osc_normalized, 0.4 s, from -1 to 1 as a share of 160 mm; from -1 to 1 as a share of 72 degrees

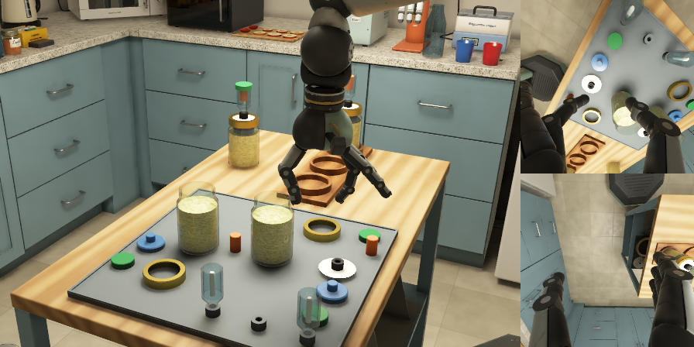R 492 -320 333, 0 0 -100, 0 100 0, 126, tips 0 -75 145, 23 74 147, 0 74 147, -23 74 147. L 516 610 186, 0 -1 -100, 91 42 0, 53, tips 0 36 145, 23 -102 129, 0 -35 146, -23 -103 129. Base. Camera 313 1489 615, 30 -87 -40, -94 -33 1

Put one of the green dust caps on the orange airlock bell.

[0.000, 0.000, 0.000, 0.000, 0.000, 0.000, -1.00, 0.000, 0.000, 0.000, 0.000, 0.000, 0.000, 0.000, 0.000, 0.000, 0.000, 0.000, 0.000, -0.109, 0.408, -0.404, -0.001, 0.002, -0.044, 0.14, 0.000, 0.000, 0.000, 0.000, 0.000, 0.000, 0.000, 0.000, 0.000, 0.000, 0.000, 0.000, 0.000, 0.000, 0.000]
